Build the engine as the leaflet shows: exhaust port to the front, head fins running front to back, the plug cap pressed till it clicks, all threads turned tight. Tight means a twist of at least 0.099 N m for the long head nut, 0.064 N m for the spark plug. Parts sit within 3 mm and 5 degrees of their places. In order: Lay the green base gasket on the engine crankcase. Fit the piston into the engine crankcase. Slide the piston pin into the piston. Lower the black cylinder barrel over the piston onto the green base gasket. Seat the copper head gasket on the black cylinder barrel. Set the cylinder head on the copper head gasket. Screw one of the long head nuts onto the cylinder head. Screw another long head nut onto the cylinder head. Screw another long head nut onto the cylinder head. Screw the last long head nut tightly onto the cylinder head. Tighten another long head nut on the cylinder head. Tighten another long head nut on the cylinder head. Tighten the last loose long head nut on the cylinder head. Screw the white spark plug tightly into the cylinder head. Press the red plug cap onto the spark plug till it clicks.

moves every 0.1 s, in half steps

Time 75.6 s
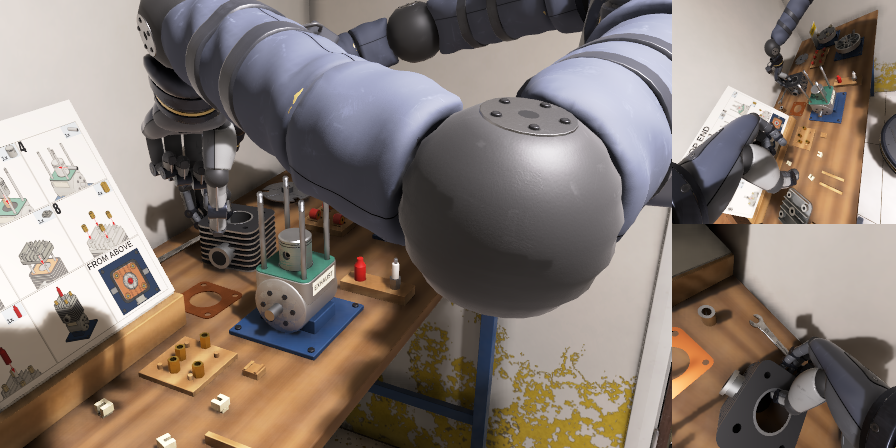C525 R448633535528595490410530532024t516526624i522565625m504566625r488565622l473563609e532558550 L471573413500600500529500404025t515481625i515426626m506457574r490460566l478461560e521535325

R498496499
R498486499
R499474498
R502454492500496500500
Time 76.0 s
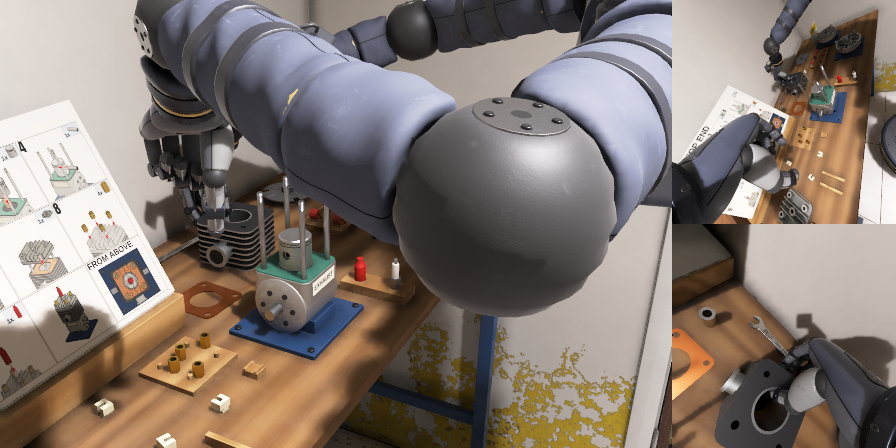C525 R448631535528595490410530532024t517527624i522566626m504566625r488564622l473563609e532557551 L471573414500600500529500404025t515481625i515426626m506457574r490460566l478461560e521536325

R506438485498492499500e503462519
R511420476499486498500
R515414469499480498500
R518416463499478498500t501534485i498480492m500490496
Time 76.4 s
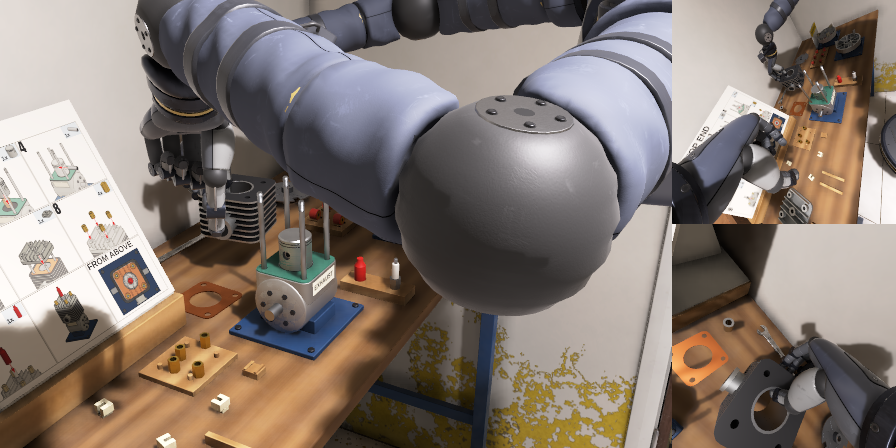C525 R450615530529596494407529521024t517527624i522566626m504566625r488564622l473563609e534550556 L471573413500600500529500404025t515481625i515426626m506457574r490460566l478461560e521535325

R521420460499476498500
R522418458499474498500
R522416456499474498500e500460508
R522416456499474498500t500533486i500478493r500496499e498454506
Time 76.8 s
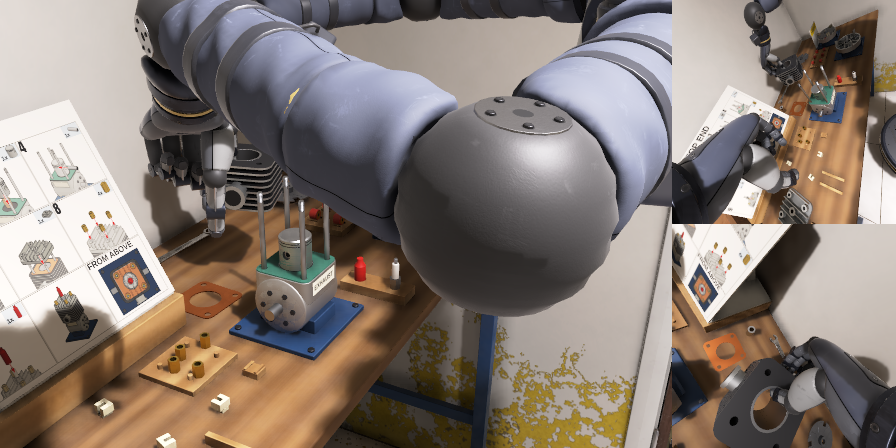C525 R455599521529596499404529503024t518527624i520567625m504566625r488563621l473563609e535543559 L471573413500600500529500404025t515481625i515426626m506457574r490460566l478461560e521535325

R522418456499474496500e498458501
R522418458501476496500e493462496
R522420456501476498500e495460497
R525424455499474498500t499533486e491464494
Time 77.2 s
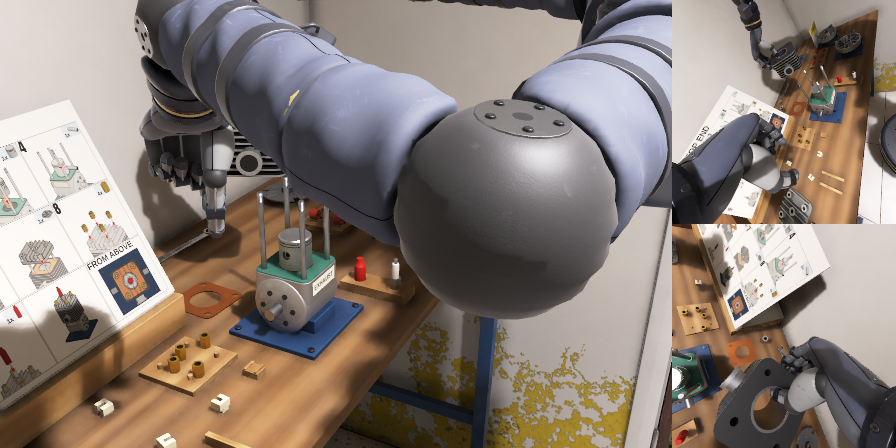C525 R459582512528596505405529485024t517527624i521567626m504566625r487564622l473563609e535535560 L471573413500600500529500404025t515481625i515426626m506457574r490460566l478461560e521536325

R525430455499472496500e490464489
R526446451499470496500e487474486
R527460445501468498500e489478487
R530478442501466498500e489486487
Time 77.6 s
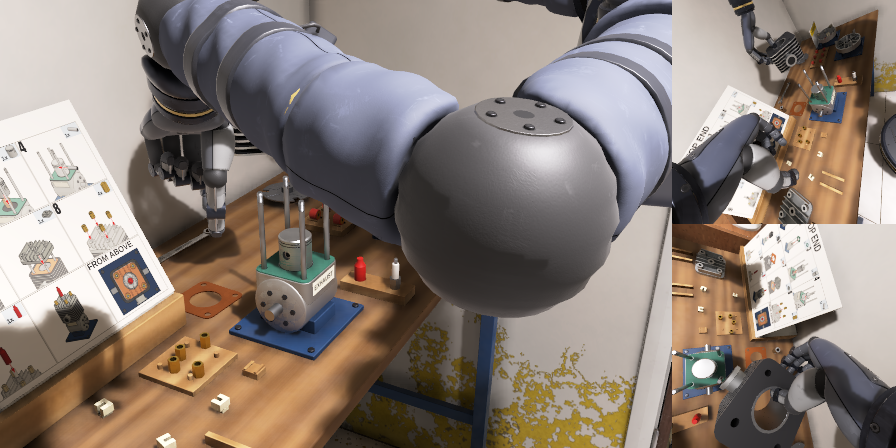C525 R465573502526596512411529464024t517527624i521567626m504566625r487564622l473563609e534531558 L471573413500600500529500404025t515481625i515426626m506457574r490460566l478461560e521536325

R533488440501464496500e484494481
R533494438501464496500e482498481 Le498492499
R534496437501462498500e484496481
R531496438501462498500t498533486e483498479
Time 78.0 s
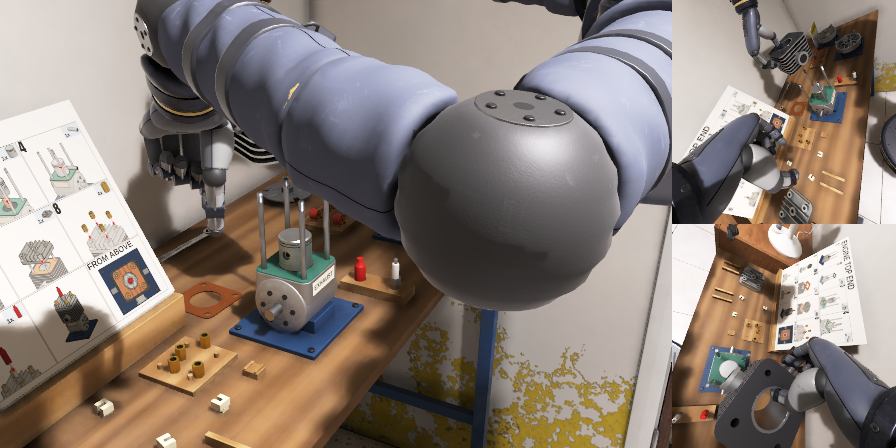C525 R471572489522596519425529440024t517527624i521567626m504566625r487564622l473563609e531531555 L471573413500600500529500404025t515481625i515426626m506457574r490460566l478461560e521535325

R533500438501464496500e480498474
R535506439501464496500e479500472
R533508440501464496500e480504474
R529510448501468498500e480504474
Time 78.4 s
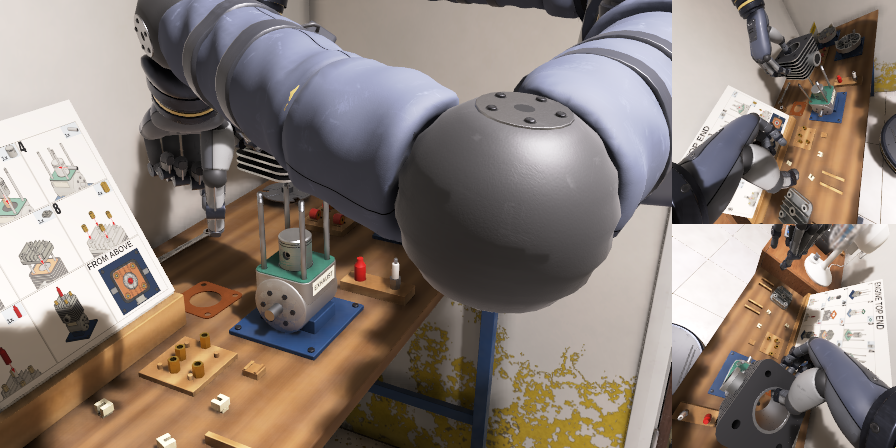C525 R478575476517596524444529423024t516527624i521567626m504567625r487564622l473563609e527533550 L471573413500600500529500404025t515481625i515426626m506457574r490460566l478461560e521535325

R526510455501472498500e483500477
R519508468503480497500e488496482
R512502478503488497500
hold
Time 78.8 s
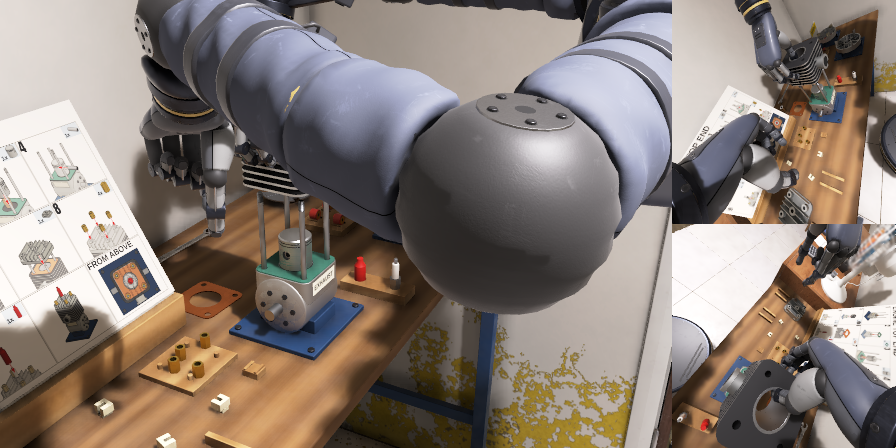C525 R481577470514596526455529416024t515527624i521567626m504567625r487565622l473563609e525534547 L471573413500600500529500404025t515481625i515426626m506457574r490460566l478461560e521535325

R503498497
hold
hold
R502494499504498499500
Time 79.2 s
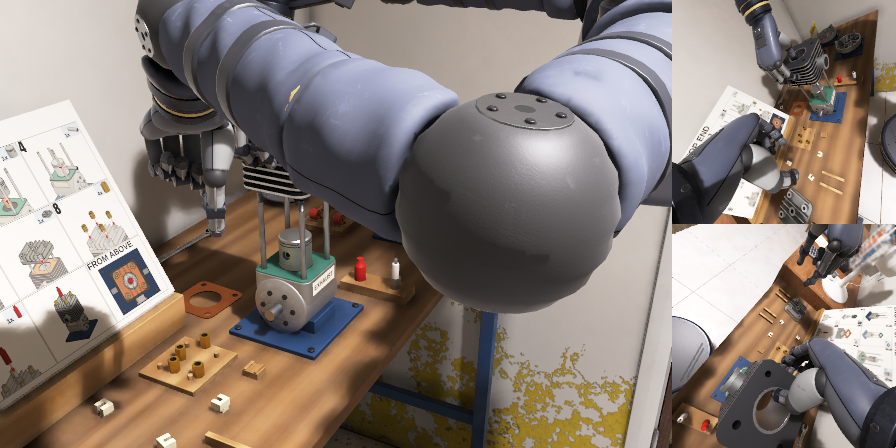C525 R481577470514596526455529416024t515527624i521567626m504567625r487565622l473563609e524535546 L471573413500600500529500404025t515481625i515426626m506457574r490460566l478461560e521535325

R504496499506496500500 L502502499
R504500499506494500500
R504506499506494500500
R502510499504496499500
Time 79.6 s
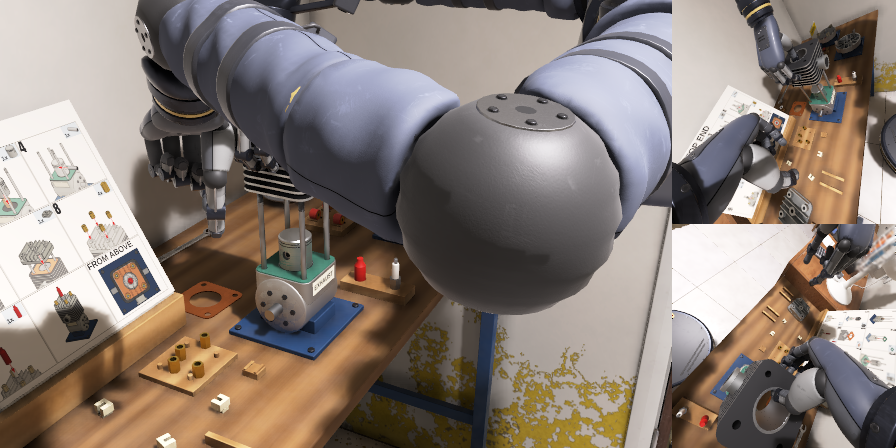C525 R481579470513595529458532415024t515527624i521567626m504567625r487565622l473563609e524535546 L471573413500600500529500404025t515481625i515426626m506457574r490460566l478461560e521535325

R502512499504498499500
R502512499
R502514499
R502516499
